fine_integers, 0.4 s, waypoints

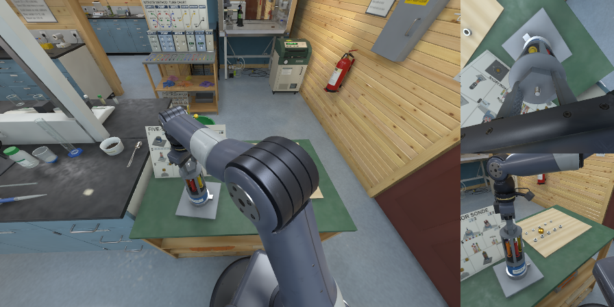R 223 525 285, 0 0 -100, -100 -10 0, 46. Base. Head 33 49. Camera 6 198 774, 56 36 -75, 54 -84 0
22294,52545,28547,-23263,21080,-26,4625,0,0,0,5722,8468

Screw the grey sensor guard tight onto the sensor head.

22234,52601,28577,-23269,21086,-35,5905,7,-8,-5,5697,8466
